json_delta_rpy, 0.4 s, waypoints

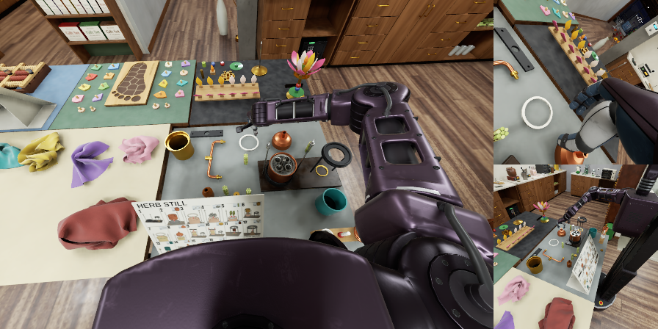R 567 -68 247, 3 -11 -99, 98 19 1, 38, tips 13 14 105, 20 65 106, 5 65 106, -8 34 55, -18 32 50. Base. Camera 117 -7 776, 47 -3 -88, -7 -100 0

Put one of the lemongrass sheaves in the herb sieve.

{"arm": {"position": {"x": -24.9, "y": 43.9, "z": -72.4}, "rotation": {"roll": -2.0, "pitch": -0.1, "yaw": -7.4}, "thumb": {"thumb_x": 0.1, "thumb_y": -0.3, "thumb_z": 0.0}, "little": {"little_x": 0.5, "little_y": -0.2, "little_z": -0.5}}}
